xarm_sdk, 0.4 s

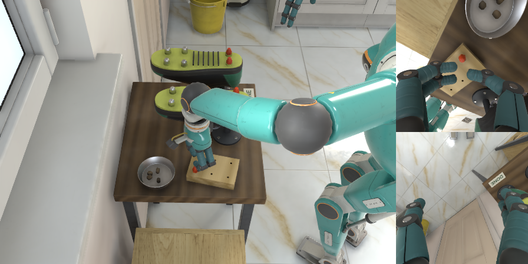R 420 -16 260, 0 0 -100, 0 100 0, 126, tips 0 -75 146, 12 74 147, -12 74 147. L 378 508 80, 0 0 -100, 94 -34 0, 14, tips 0 16 130, 12 -15 131, -12 -15 131. Base. Camera -38 994 971, 41 -48 -77, -76 -65 1
right.set_servo_cartesian([420.3, -16.4, 259.9, 180.0, -0.1, 179.9])
right.set_gripper_position(850)
right.move_thumb(0.0, -74.9, 145.6)
right.move_index(11.5, 73.6, 146.7)
right.move_middle(-11.5, 73.6, 146.7)
left.set_servo_cartesian([377.6, 508.2, 79.9, -179.9, 0.2, 70.0])
left.set_gripper_position(97)
left.move_thumb(0.0, 16.1, 129.7)
left.move_index(11.5, -15.2, 130.7)
left.move_middle(-11.5, -15.4, 130.9)
base.move(0.0, 0.0, 0.0)

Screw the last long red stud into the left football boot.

right.set_servo_cartesian([420.2, -16.5, 259.9, 180.0, -0.2, 179.9])
left.set_servo_cartesian([377.2, 507.9, 55.7, -180.1, -0.1, 87.2])
left.move_thumb(0.0, 16.3, 129.0)
left.move_index(11.5, -14.9, 130.6)
left.move_middle(-11.5, -15.2, 131.1)
base.move(-0.1, 0.0, 0.0)
